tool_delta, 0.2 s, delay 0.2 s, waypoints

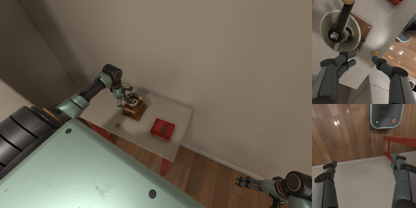R 430 679 30, 0 100 0, -85 0 52, 126, tips 0 -75 146, 12 74 147, -12 74 147. L -209 660 494, 0 100 0, 1 0 -100, 36, tips 0 27 145, 12 -26 146, -12 -26 146. Base. Head 32 54. Camera 848, 0 81 59, 100 0 0

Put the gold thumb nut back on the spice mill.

R499499501 L470540560500500467499t500500500i500500500m500501500 B500500500 E499500
